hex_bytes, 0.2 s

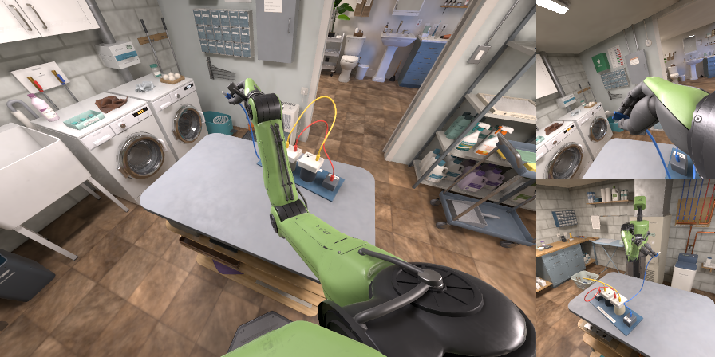R -117 258 606, -70 51 49, 36 -35 87, 9, tips 14 35 124, 25 58 125, 7 60 125, -10 43 55. Base. Head -21 47. Camera 678, 0 73 68, 100 0 0

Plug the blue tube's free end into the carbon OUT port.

8BF9325C26698F076CFFF800800800800800800800800800800800800800800800800800
